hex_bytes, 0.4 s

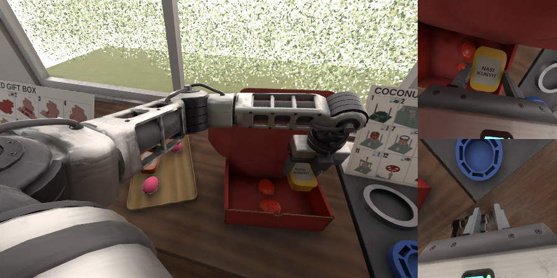R 397 366 7, 11 98 13, 75 0 -66, 31. L 248 388 323, 2 99 17, 100 -1 -8, 65. Base. Head 42 40. Camera 514, 0 65 76, 100 0 0

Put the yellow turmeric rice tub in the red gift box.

800800800800800800B87859800A2F800800800778800800800800800
